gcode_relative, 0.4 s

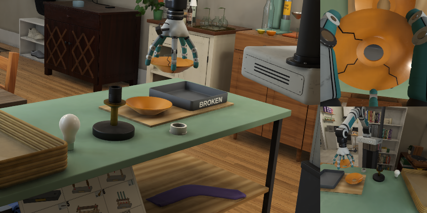R 692 176 182, -1 0 -100, 94 -33 -1, 157, tips 0 -88 147, 84 -29 146, 51 69 147, -50 68 147, -81 -27 146. Camera -991 922 554, 88 -37 -28, -37 -93 7

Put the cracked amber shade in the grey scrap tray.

G91 G1 X56.6 Y-76.2 Z-37.2 A0.3 B-0.1 C-0.4 S141.7
M100 (little) 0.6 -1.3 0.0
